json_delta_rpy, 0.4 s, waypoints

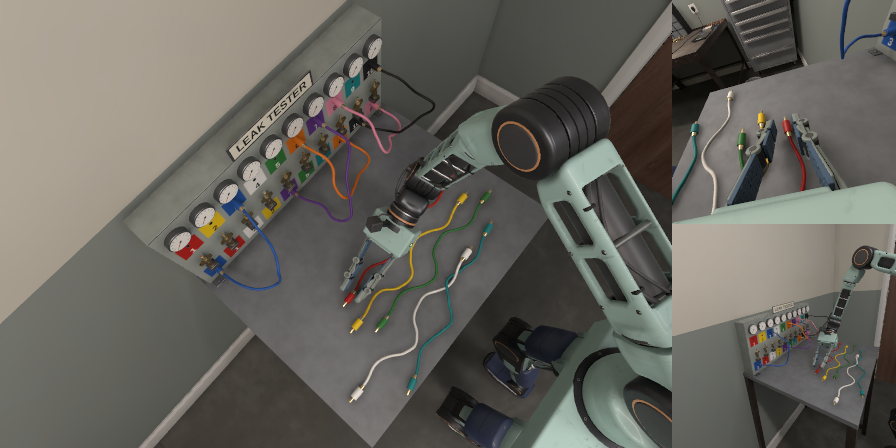R 482 102 43, -1 83 -56, 100 1 0, 28. Base. Camera 319 223 938, 30 -21 -93, -75 -65 -10

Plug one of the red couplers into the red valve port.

{"arm": {"position": {"x": 1.3, "y": 4.3, "z": -20.8}, "rotation": {"roll": -0.1, "pitch": -0.1, "yaw": 1.8}}, "base": {"forward": -0.2, "left": 0.0, "turn_left": 0.0}}
